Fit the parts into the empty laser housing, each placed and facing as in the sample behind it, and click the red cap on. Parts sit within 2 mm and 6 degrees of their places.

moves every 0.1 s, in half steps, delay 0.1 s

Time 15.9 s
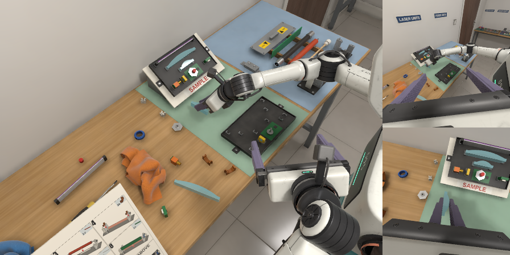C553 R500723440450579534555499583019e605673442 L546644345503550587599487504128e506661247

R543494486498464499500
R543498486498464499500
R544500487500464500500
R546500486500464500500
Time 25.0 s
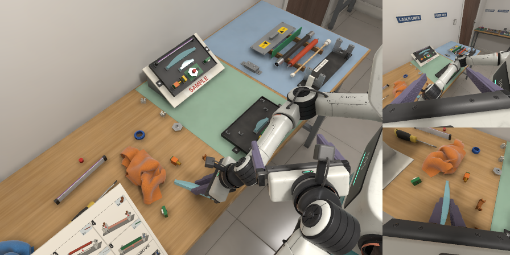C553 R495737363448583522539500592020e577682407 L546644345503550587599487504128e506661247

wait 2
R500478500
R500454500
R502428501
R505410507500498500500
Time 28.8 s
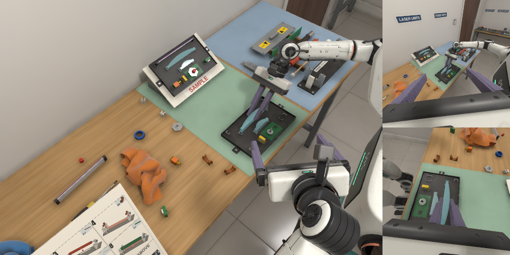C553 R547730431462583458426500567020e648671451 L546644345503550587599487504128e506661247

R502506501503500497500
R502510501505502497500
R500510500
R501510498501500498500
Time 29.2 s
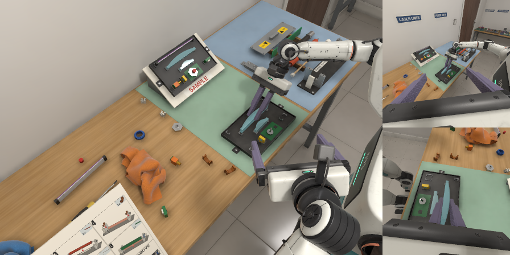C553 R547731432463584461426499568020e647672451 L546644345503550587599487504128e506661247

hold
R498504499
R498504499499500502500
R500508500497500503500
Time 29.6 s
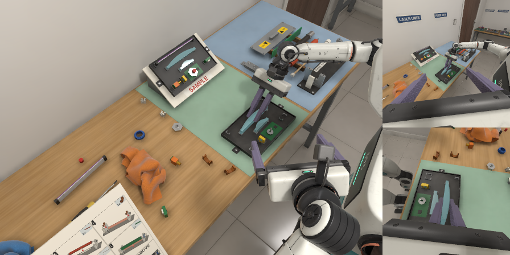C553 R547732431464584461426500568020e647672451 L546644345503550587599487504128e506661247

R502510501497500503500
R502510501497500503500
hold
hold
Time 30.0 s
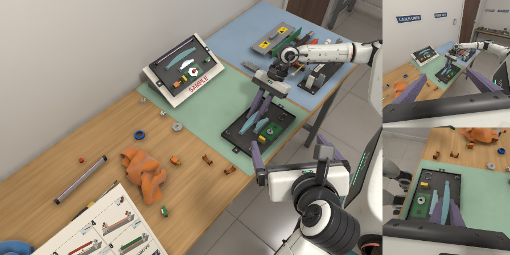C553 R548734431461583459426499568020e648673451 L546644345503550587599487504128e506661247

hold
R500502500500500500510
R500502500500500500505
hold
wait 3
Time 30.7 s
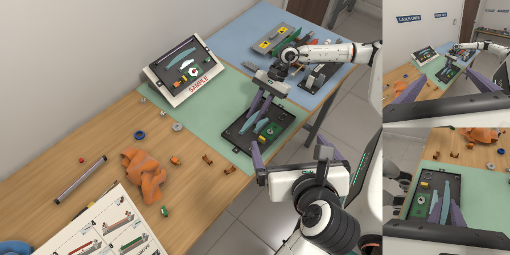C553 R548734431462583459426499568025e648673451 L546644345503550587599487504128e506661247

R500486500
R500462500
R480450499500506500500
R444454495501514498500
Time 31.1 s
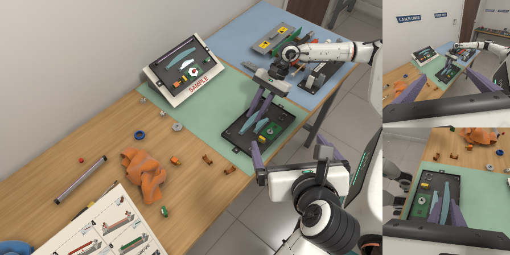C553 R547729432461583459427499568025e647671451 L546644345503550587599487504128e506661247

R415468492503522497537e433494502
R404486493503526497500
R401496493503528497500
R399500494503528497500
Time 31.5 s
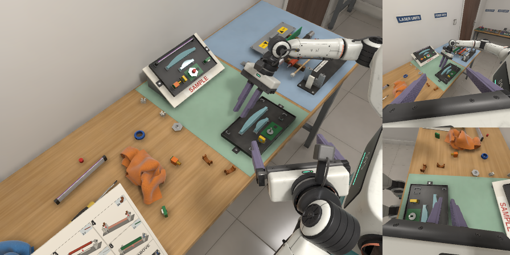C553 R526724430456584468441500581052e631671451 L546644345503550587599487504128e506661247

R399502494501528498500
R399502494501528498500
R400500495504528498500
R400500495504528498500
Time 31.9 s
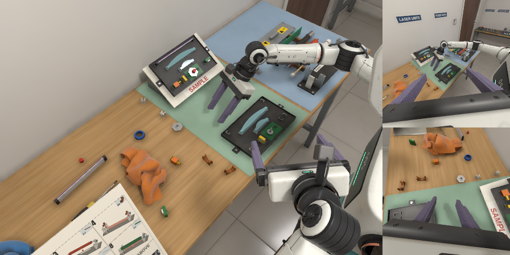C553 R507724428453585477457501590062e611671445 L546644345503550587599487505128e506661247

R401500493503528497500
R401502493503528497500
R409504494501526498500
R420510496501524498500
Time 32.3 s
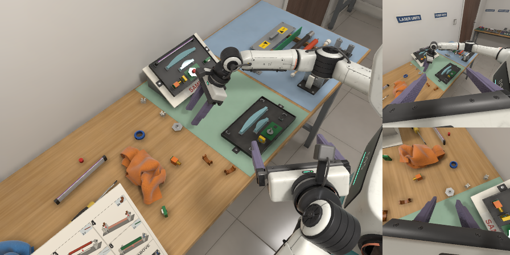C553 R485724427452587488476500597062e591668432 L546644345503550587599487505128e506661247

R444518498501518498500
R472520500
R490520502502504501500
R496512502
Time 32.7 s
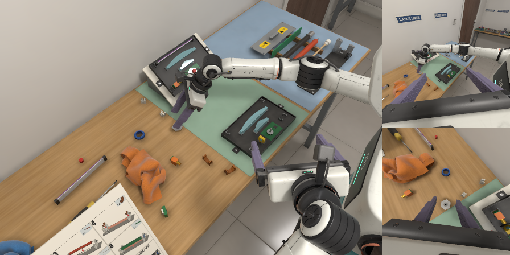C553 R476728426452588493486500599062e582668424 L546644345503550587599487504128e506661247

R497506500
hold
hold
hold
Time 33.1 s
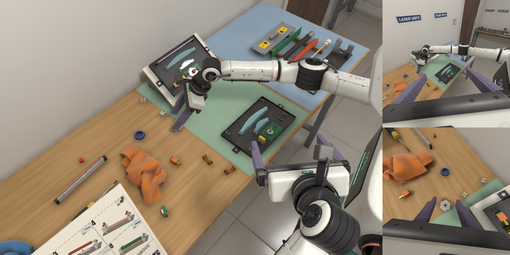C553 R475728426452588494487500599062e582668423 L546644345503550587599487504128e506661247

hold
R502516501501500496500
R502532501503500490500
R498542499
R498540499
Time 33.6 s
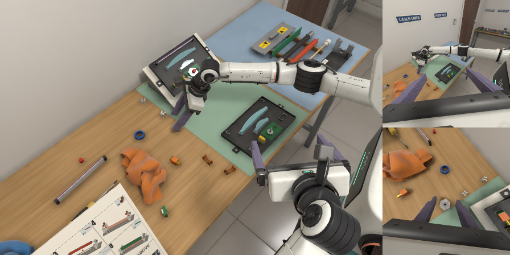C553 R475733426456590495487499599062e579669418 L546644345503550587599487504128e506661247

R502530501
R500516500
hold
hold
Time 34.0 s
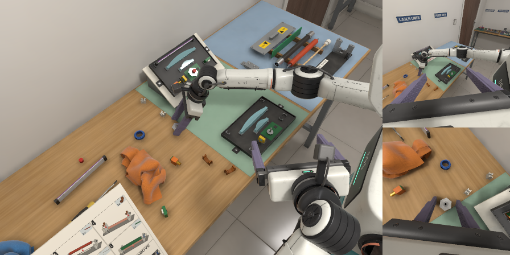C553 R475739426456590495487499599062e578671417 L546644345503550587599487504128e506661247

R500500500500502500467
hold
hold
hold
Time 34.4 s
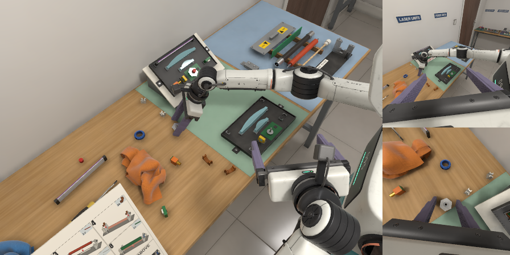C553 R475739426456590495487499599047e579671417 L546644345503550587599487504128e506661247

hold
hold
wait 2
R500478500
R503458500
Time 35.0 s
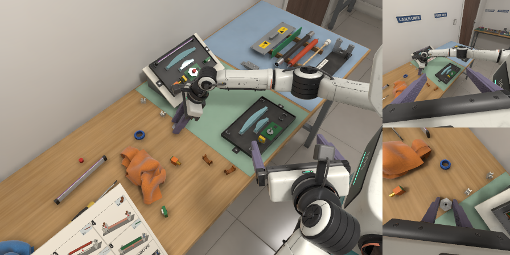C553 R475735426456590495488499599041e579670418 L546644345503550587599487504128e506661247

R523446498500506500500
R544448497500512500500
R561452496499516502500
R580464494497522500500
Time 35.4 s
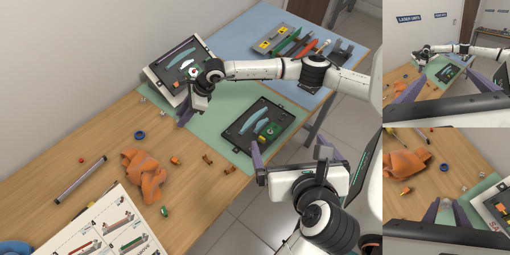C553 R483726426455589499496499600041e589667431 L546644345503550587599487504128e506661247

R596478491497528500500
R604490493499530502500
R607498493500530500500
R607502493498530499500
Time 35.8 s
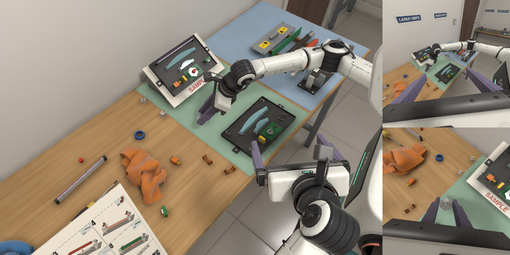C553 R505722424454588509517499598041e607666444 L546644345503550587599487504128e506661247

R609502492498532499500
R609502492498532499500
R607502493500532500500
R609502494500532500500e558494517
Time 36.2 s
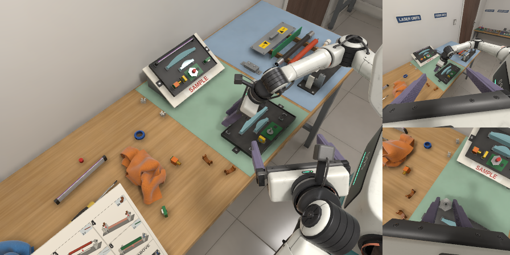C553 R531722423457588521543500590041e621667450 L546644345503550587599487504128e506661247

R610502493500532500500
R610502493500532500500
R604502493500530500500
R588506495500526500500
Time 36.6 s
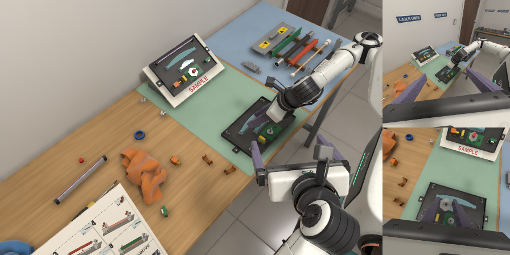C553 R554723421461587530562501579041e634666452 L546644345503550587599487504128e506661247

R568510497500520497500
R541516498500512497500
R517518498
R503514500
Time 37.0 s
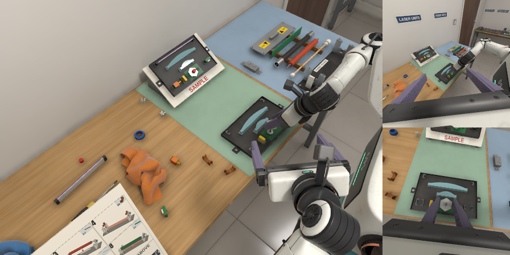C553 R562725421464587533567500574041e638668452 L546644345503550587599487504128e506661247

R500508500
R500504500
hold
hold
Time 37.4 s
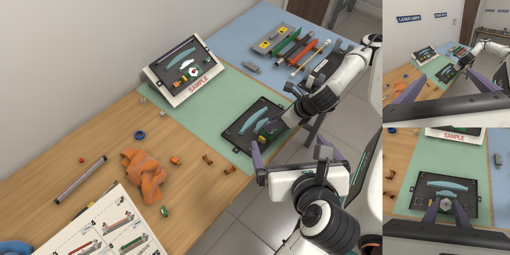C553 R562726421464588533567500574041e639668452 L546644345503550587599487504128e506661247

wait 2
R500504500498502499500
R498506499
R500506497
R501504498
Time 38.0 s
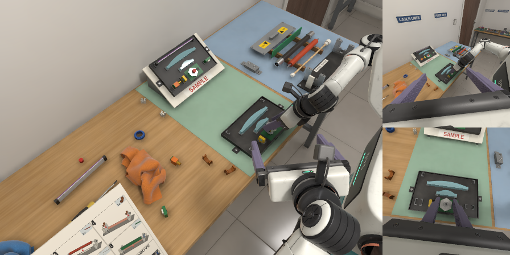C553 R562728420465588532568500573041e638669452 L546644345503550587599487504128e506661247

R500506500
R500510500
R500516500
R500520500
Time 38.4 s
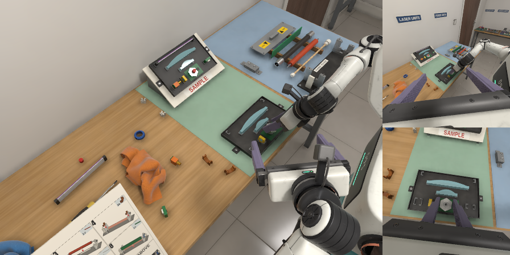C553 R562730421465588532568500573041e638670452 L546644345503550587599487504128e506661247

R500522500
R500522500
R500514500
hold
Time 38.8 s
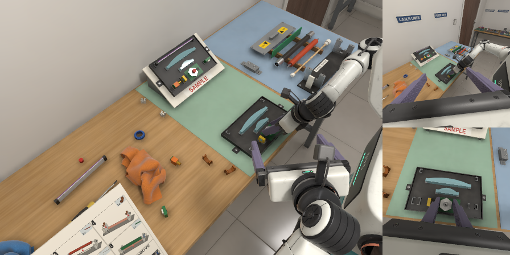C553 R562733421465588533568500573041e639672451 L546644345503550587599487504128e506661247

hold
R500504500498500499510
R500504500498500499507
hold
R500502500500500500500
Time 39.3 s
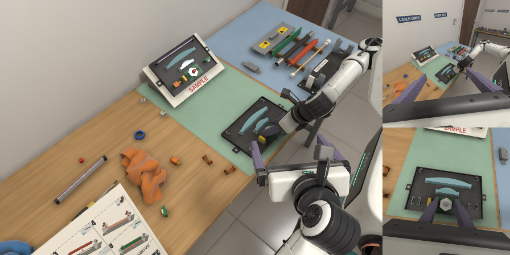C553 R562734421465588532568500573051e639672451 L546644345503550587599487504128e506661247

R500496500
R500474500e497482503
R496450499502500501500e491474505
R469444490e462482502
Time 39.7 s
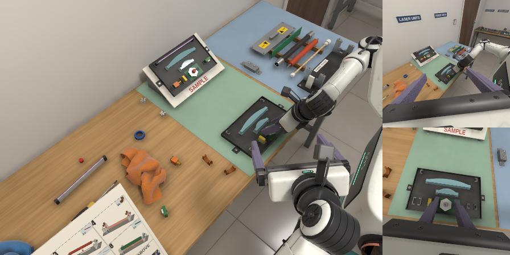C553 R561728421465588533568500573048e638669452 L546644345503550587599487504128e506661247

R440450478502498501476e427490494
R418466471503496503500e408494486
R410484467503496503500
R408496467502496504500
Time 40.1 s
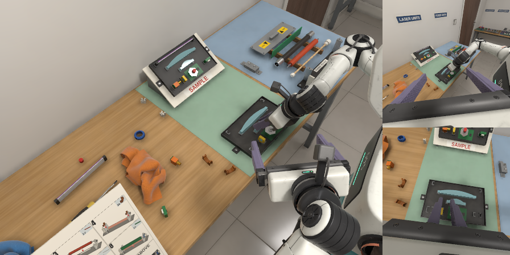C553 R543721414463587533566500575024e619668449 L546644345503550587599487505128e506661247

R406498466502496504500
R406498466502496504500
R406500466502496504500
R408500467502496504500
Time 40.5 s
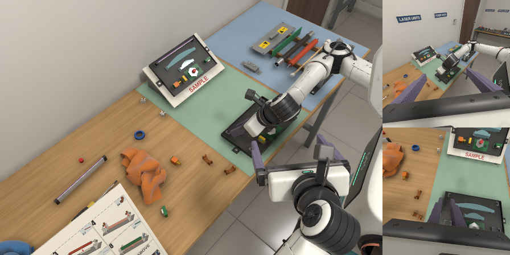C553 R522721406460586533564500577024e601669440 L546644345503550587599487505128e506661247

R408500467503496505500
R408500467503496505500
R405500467502496504500
R405498467502496504500
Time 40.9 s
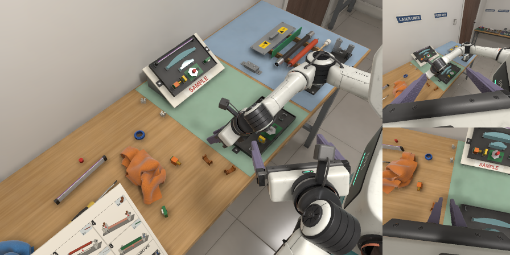C553 R502721399458584534563500578024e587669429 L546644345503550587599487505128e506661247

R406500466502494504500
R406504466503494505500
R409508468
R422518474502496504500
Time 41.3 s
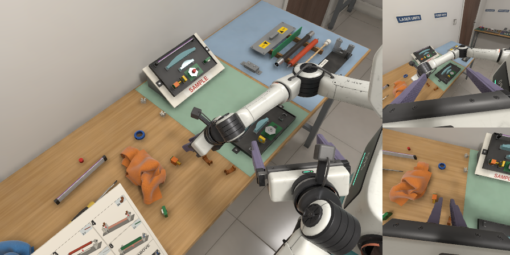C553 R482722392456583534560499580024e575667413 L546644345503550587599487505128e506661247

R439528480502496504500
R464530491
R487526497
R497518500
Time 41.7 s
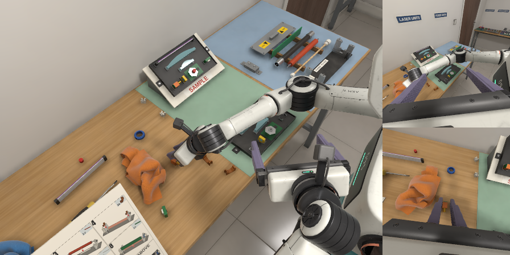C553 R476727389455582534559499580024e571669404 L546644345503550587599487504128e506661247

R499508502
hold
hold
hold
R500514500499498502500
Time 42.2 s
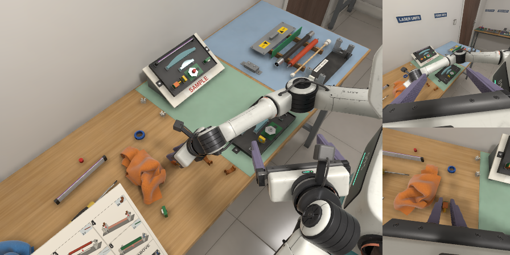C553 R476728389454582534559500581024e572670404 L546644345503550587599487504128e506661247

R500526500499496502500
R500534500
R498534499
R500526500
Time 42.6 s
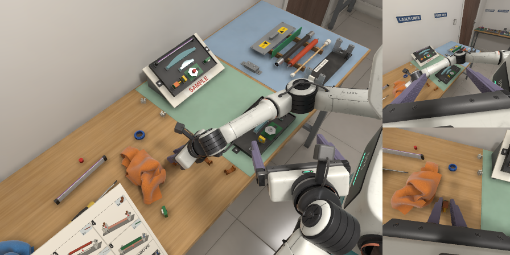C553 R475734390453582533558501582024e572673404 L546644345503550587599487504128e506661247

R500514500
hold
hold
R500500500500500500487
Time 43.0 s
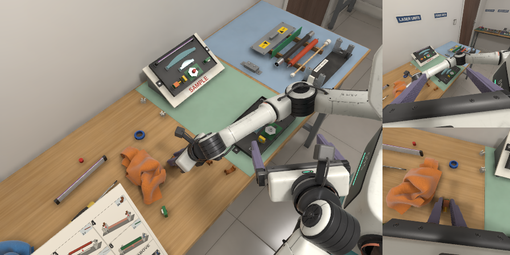C553 R475737389453582533558501582024e572674404 L546644345503550587599487504128e506661247

hold
hold
hold
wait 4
R500478500
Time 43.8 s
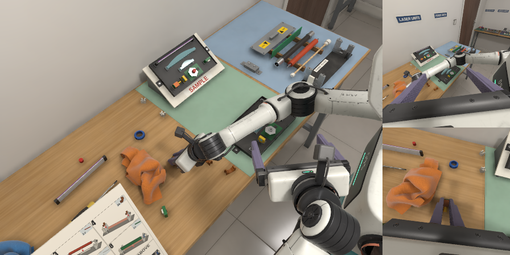C553 R475737389453582533558501582017e572674404 L546644345503550587599487504128e506661247

R503454500500498500500
R516432503500490500500
R532424506500480500500
R546440507500472500500
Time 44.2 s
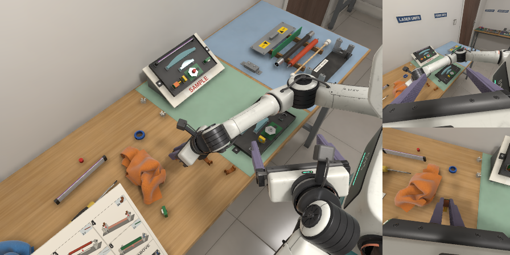C553 R480721390449581528549501587017e575668412 L546644345503550587599487504128e506661247

R556464508500466500500
R560486509500462497500
R560496509500462497500
R560500509500462500500
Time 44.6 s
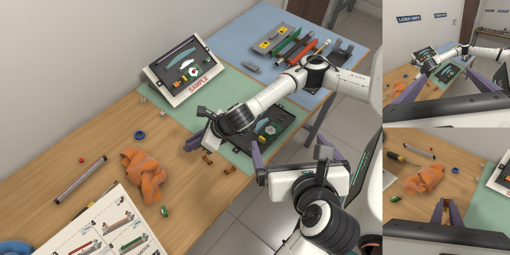C553 R491718392444582515527500596017e587667429 L546644345503550587599487504128e506661247

R560502509500462500500e568494562
R563502508500462497500e569492555
R563502508500464497500
R563502508498464499500
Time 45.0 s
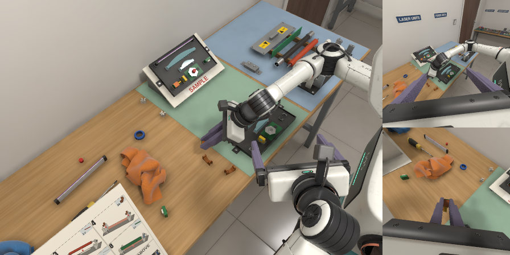C553 R507718394442582497495500600017e603667441 L546644345503550587599487504128e506661247

R563502508500462500500
R562500507500462500500
R562500507498462499500
R563500508500462497500
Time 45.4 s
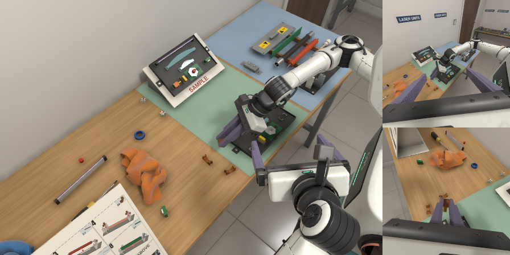C553 R519718396444581483471500596017e619666449 L546644345503550587599487504128e506661247

R565500510501464498500
R565500510500464500500
R565502510500462500500
R565508510500462500500
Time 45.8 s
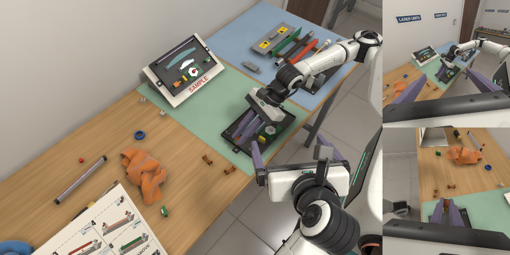C553 R533718398451581469446500584017e633665452 L546644345503550587599487504128e506661247

R563518508501462498500
R553532508501468498500
R539540506500476500500
R523538504
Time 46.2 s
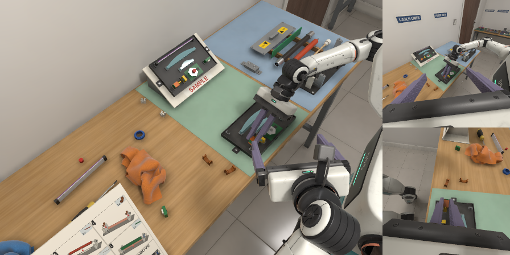C553 R545725400460582458428500569017e643666453 L546644345503550587599487504128e506661247

R509528502501496498500
R503518500501498498500
R500510500
hold
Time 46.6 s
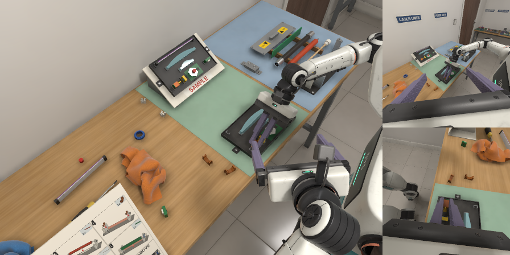C553 R546729400461582458426500567017e643668452 L546644345503550587599487504128e506661247

hold
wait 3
R498506499
R498510499
R498510499
